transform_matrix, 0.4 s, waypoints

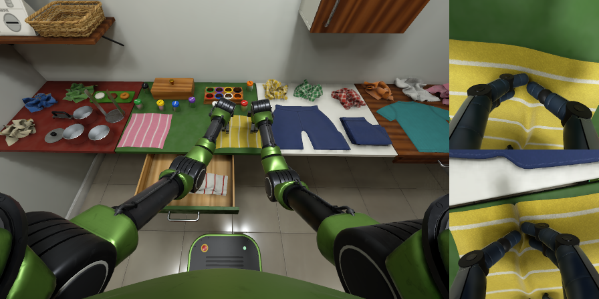R 718 -163 817, 0 0 -100, -100 10 0, 5, tips 0 -13 145, 12 5 147, -12 13 146. L 722 -3 816, -1 0 -100, 100 0 -1, 6, tips 0 12 143, 12 -3 144, -12 -20 145. Base. Head 0 57. Camera 102 0 1565, 54 0 -84, 0 -100 0
right matrix: -0.096 -0.995 -0.005 0.718 -0.995 0.096 0.001 -0.163 0.000 0.005 -1.000 0.817; gripper: 0.005; thumb: 0.000 -0.013 0.145; index: 0.012 0.005 0.147; middle: -0.012 0.013 0.146
left matrix: 0.005 1.000 -0.012 0.722 1.000 -0.005 -0.002 -0.003 -0.002 -0.012 -1.000 0.816; gripper: 0.006; thumb: 0.000 0.012 0.143; index: 0.012 -0.003 0.144; middle: -0.012 -0.020 0.145
base: 0.000 0.000 0.000
head: 0.001 1.002

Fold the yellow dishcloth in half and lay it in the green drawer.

right matrix: -0.096 -0.995 -0.006 0.719 -0.995 0.096 0.001 -0.163 0.000 0.006 -1.000 0.816; gripper: 0.000; thumb: 0.000 -0.006 0.145; index: 0.012 0.004 0.146; middle: -0.012 0.004 0.147
left matrix: 0.005 1.000 -0.013 0.723 1.000 -0.005 -0.002 -0.004 -0.002 -0.013 -1.000 0.815; gripper: 0.001; thumb: 0.000 0.011 0.143; index: 0.012 0.000 0.144; middle: -0.012 -0.014 0.145
